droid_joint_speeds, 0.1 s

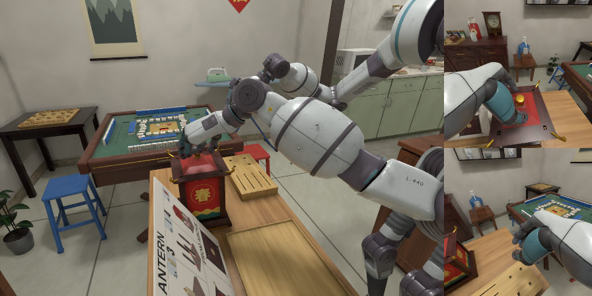R joints 7 47 18 126 34 -76 74, 594 -471 276, 41 37 -83, 67 -74 1, 14, tips 21 41 153, 34 75 155, 9 76 154. L joints 64 8 -51 87 22 -72 74, 803 -193 254, 8 -50 -86, -99 -16 0, 42, tips 22 -15 153, 21 -101 155, 9 -54 92. Torso joints 538. Camera 888 447 576, -22 -87 -44, -97 26 -3

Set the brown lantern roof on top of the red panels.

[0.00, 0.00, 0.00, 0.00, 0.00, 0.00, 0.00, 0.88, 0.000, 0.000, 0.000, 0.000, 0.000, 0.000, 0.000, 0.000, 0.000, 0.00, 0.00, 0.00, 0.00, 0.00, 0.00, 0.00, 0.62, 0.000, 0.000, 0.000, 0.000, 0.000, 0.000, 0.000, 0.000, 0.000, 0.000]
